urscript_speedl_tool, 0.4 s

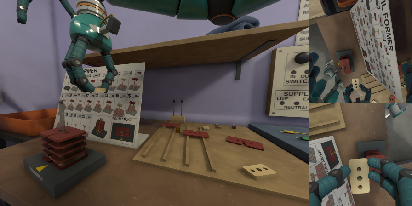R -142 -16 251, 0 100 -2, -46 -2 -89, 26, tips 0 -24 145, 12 19 146, -12 19 146. L -319 -218 361, 4 99 14, 60 -14 79, 126, tips 0 75 145, 12 -74 147, -12 -74 147. Base. Head -3 6. Camera 183, 0 10 100, 100 0 0

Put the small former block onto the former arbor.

speedl(in_tool([-0.100, 0.095, -0.003, -0.01, 0.00, -0.02]), a=5) # right
rq_move(233) # right
set_thumb([0.000, 0.000, 0.000]) # right
set_index([0.000, 0.000, 0.000]) # right
set_middle([0.000, 0.000, 0.000]) # right
speedl(in_tool([0.000, 0.000, 0.000, 0.00, 0.00, 0.00]), a=5) # left
rq_move(0) # left
set_thumb([0.000, 0.000, 0.000]) # left
set_index([0.000, 0.000, 0.000]) # left
set_middle([0.000, 0.000, 0.000]) # left
set_base([0.000, 0.000, 0.000])
set_head([0.00, 0.00])
